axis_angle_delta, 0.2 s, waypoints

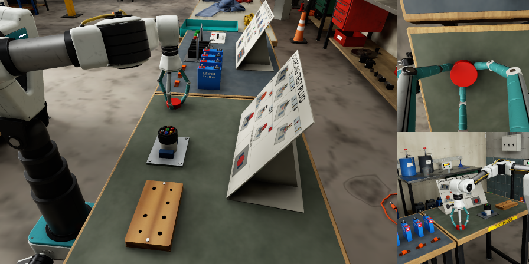R 441 263 14, 0 1 -100, 84 -54 0, 51, tips 0 -30 199, 29 17 199, -28 17 199. Base. Camera 626 -654 545, -7 80 -59, 100 9 0

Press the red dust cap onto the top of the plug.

position: 0.0 -0.1 1.0; rotation: -0.83 0.56 0.00 0.7; gripper: 3.5; thumb: 0.0 4.0 -1.5; index: -5.0 -2.9 -2.5; middle: 5.0 -2.9 -2.5
base: 0.0 0.0 0.0
